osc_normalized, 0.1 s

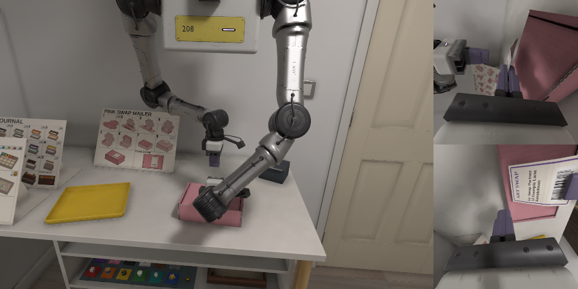R 48 23 967, 0 0 -100, 100 -8 0, 0. L 165 42 937, -97 8 -24, 24 -2 -97, 0. Base. Camera 913 77 1401, -92 -5 -38, -7 100 3

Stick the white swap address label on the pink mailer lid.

[0.000, 0.000, 0.000, 0.000, 0.000, 0.000, 1.00, -0.008, 0.002, -0.038, 0.000, 0.000, 0.000, 1.00, 0.000, 0.000, 0.000]
